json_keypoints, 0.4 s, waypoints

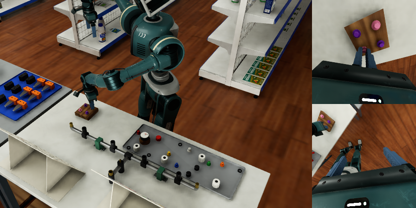R 300 -296 1226, 0 0 -100, 0 -100 0, 110. L 424 -18 888, -1 -1 -100, 0 -100 1, 12. Base. Camera 721 1441 2127, -34 -68 -65, -90 44 1
{"right": {"points": [300.5, -296.2, 1345.7, 299.9, -231.5, 1225.6, 299.9, -361.5, 1225.8]}, "left": {"points": [424.5, -17.4, 1007.9, 423.9, -33.8, 888.0, 423.8, -2.3, 887.8]}, "base": [0.0, 0.0, 0.000]}

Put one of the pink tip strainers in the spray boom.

{"right": {"points": [299.7, -297.0, 1345.1, 299.9, -231.8, 1225.2, 299.8, -361.8, 1224.9]}, "left": {"points": [423.8, -18.0, 1017.9, 423.9, -32.1, 897.9, 423.8, -4.1, 897.9]}, "base": [-0.1, 0.0, 0.000]}
